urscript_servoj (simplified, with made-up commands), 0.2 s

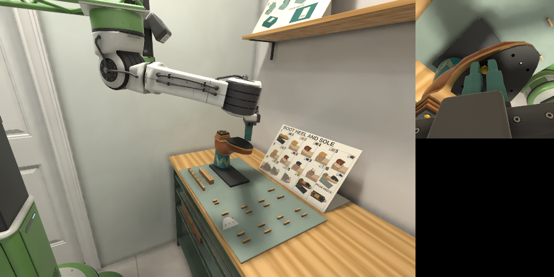R joints 48 81 -94 110 80 -90 93, 843 -3 1059, 0 0 -100, -50 -87 0, 11. Torso joints 556. Base. Camera 286 -680 1365, 42 84 -35, 90 -44 2
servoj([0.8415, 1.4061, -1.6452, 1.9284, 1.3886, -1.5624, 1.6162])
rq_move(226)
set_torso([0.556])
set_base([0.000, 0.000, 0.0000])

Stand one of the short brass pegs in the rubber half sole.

servoj([0.8416, 1.4057, -1.6460, 1.9285, 1.3875, -1.5622, 1.6164])
rq_move(185)
set_base([0.000, 0.000, -0.0002])
